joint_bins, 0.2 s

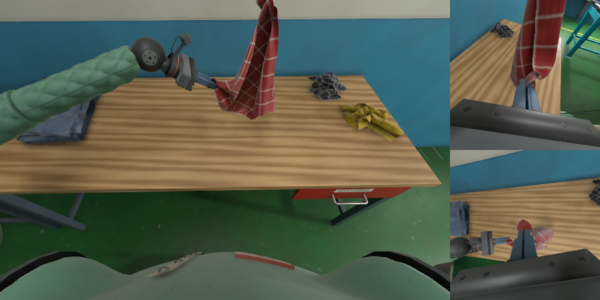R joints 100 46 -75 118 84 -85 60, 731 -110 1336, 45 23 -86, 25 -96 -13, 2. L joints 62 51 -65 121 92 -46 -21, 689 42 1099, 16 -81 -56, -98 -17 -2, 2. Torso joints 747. Base. Head 0 54. Camera 136 0 1495, 58 0 -82, 0 -100 0

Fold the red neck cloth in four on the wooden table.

126 129 125 129 119 125 151 0 143 128 128 118 144 95 116 0 128 128 128 128 128 128
